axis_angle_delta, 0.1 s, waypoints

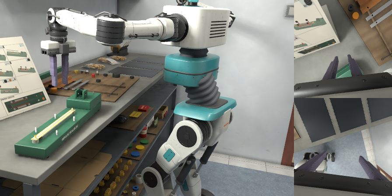R 359 -401 198, 0 0 -100, -13 -99 0, 128. L 361 516 104, 1 0 -100, -6 -100 0, 37. Base. Camera -595 1267 428, 55 -78 -30, -81 -59 5

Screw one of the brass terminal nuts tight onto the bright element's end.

right position: -0.1 0.0 0.0
left position: 0.1 0.0 0.0; rotation: 0.32 -0.93 0.20 0.3
base: 0.0 0.0 -15.0
